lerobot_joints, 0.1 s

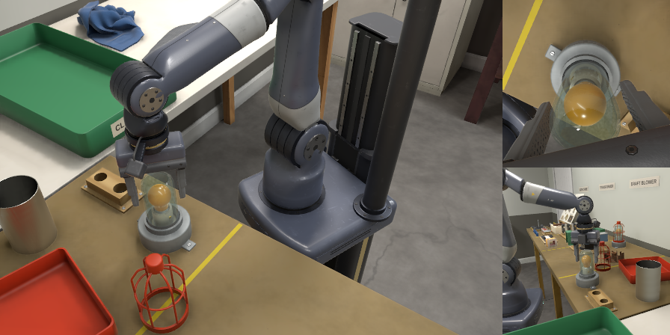R joints -4 9 96 0 75 114, 403 25 109, -1 -1 -100, 94 -34 0, 73. Torso joints 508. Camera 605 620 705, -43 -62 -66, -83 56 0
{"j1.pos": -4.3, "j2.pos": 9.2, "j3.pos": 96.3, "j4.pos": -0.4, "j5.pos": 74.9, "j6.pos": 114.4, "grip.pos": 67, "t1.pos": 507.7}

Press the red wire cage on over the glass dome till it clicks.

{"j1.pos": -4.3, "j2.pos": 8.1, "j3.pos": 93.7, "j4.pos": -0.4, "j5.pos": 78.6, "j6.pos": 114.5, "grip.pos": 67, "t1.pos": 507.7}
